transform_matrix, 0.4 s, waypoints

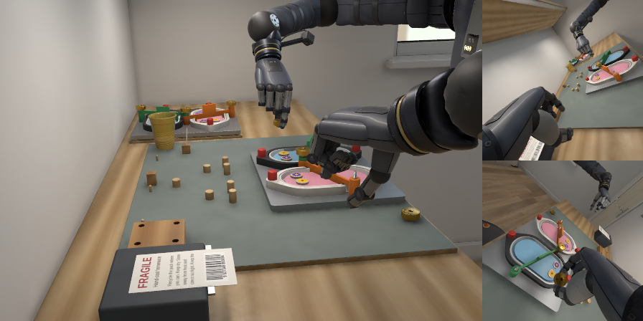R 505 -105 105, 1 0 -100, -7 100 0, 12, tips 15 28 124, 15 65 125, 6 45 62, -10 43 56, -22 41 51. L 517 371 147, 19 -35 -92, -43 81 -40, 22, tips 14 -21 124, 15 -72 125, 6 -44 74, -10 -41 66, -21 -40 59. Base. Camera 682 869 360, -8 -94 -33, -99 10 -3
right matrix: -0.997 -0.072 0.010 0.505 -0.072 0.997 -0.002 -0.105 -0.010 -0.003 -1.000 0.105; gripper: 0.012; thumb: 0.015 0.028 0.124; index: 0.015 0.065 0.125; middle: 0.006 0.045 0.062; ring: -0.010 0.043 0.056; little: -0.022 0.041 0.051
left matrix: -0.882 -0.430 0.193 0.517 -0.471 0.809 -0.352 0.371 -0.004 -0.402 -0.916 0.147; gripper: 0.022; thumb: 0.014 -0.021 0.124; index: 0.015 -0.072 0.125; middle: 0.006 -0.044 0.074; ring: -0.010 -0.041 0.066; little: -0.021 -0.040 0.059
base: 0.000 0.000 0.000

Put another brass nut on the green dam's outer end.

right matrix: -0.805 -0.593 0.001 0.437 -0.593 0.805 0.001 -0.123 -0.001 0.001 -1.000 0.106; gripper: 0.000; thumb: 0.016 0.039 0.121; index: 0.016 0.055 0.122; ring: -0.010 0.043 0.055; little: -0.021 0.041 0.052
left matrix: -0.882 -0.430 0.193 0.517 -0.471 0.809 -0.352 0.372 -0.005 -0.401 -0.916 0.147; thumb: 0.015 -0.021 0.124; index: 0.015 -0.071 0.125
